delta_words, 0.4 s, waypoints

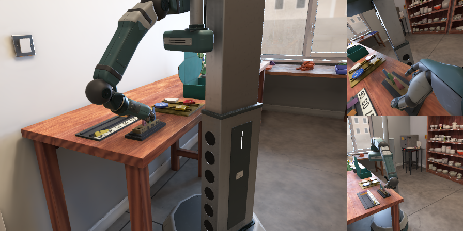R -133 309 913, -11 58 80, 97 25 -5, 49, tips 15 3 124, 15 91 125, 7 44 74. Base. Camera 384, -1 32 95, 100 3 0

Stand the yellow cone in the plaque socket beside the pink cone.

R left 35 up 8 near 9 tipnear 9 cw 17 tipleft 23 open 1t500500500i500500500m500500500 B500500500
